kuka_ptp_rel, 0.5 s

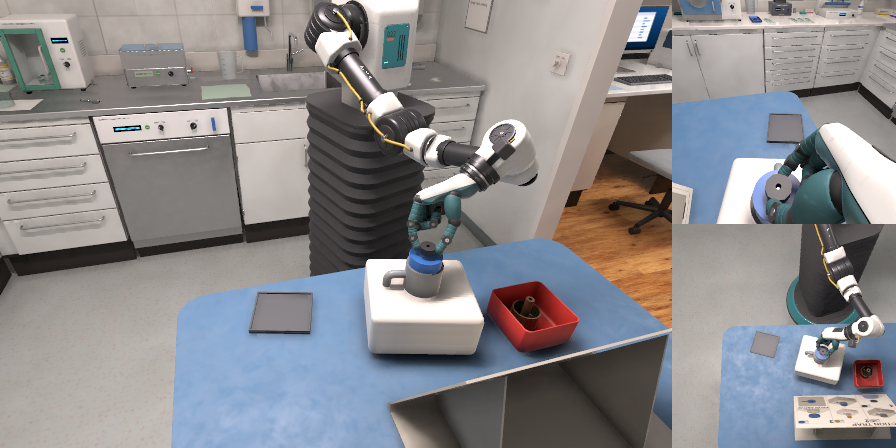R joints 50 -6 51 -53 -111 141, 574 -327 194, 34 -42 -84, -78 -63 0, 13, tips 14 27 124, 15 66 125, 7 44 64, -10 42 56, -22 41 51. Torso joints 452. Base. Camera 969 -798 623, -69 47 -55, 55 83 2

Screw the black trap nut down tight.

PTP_REL {A1 -11.46, A2 0.51, A3 22.46, A4 0.86, A5 11.36, A6 -27.83}
GRIP(18.4)
SET_thumb({thumb_x -2.2, thumb_y -16.5, thumb_z 3.1})
SET_index({index_x -2.6, index_y 17.4, index_z 3.7})
SET_middle({middle_x 0.0, middle_y -0.8, middle_z -0.2})
SET_ring({ring_x 0.2, ring_y -1.1, ring_z 0.4})
SET_little({little_x -0.9, little_y 0.1, little_z -0.9})
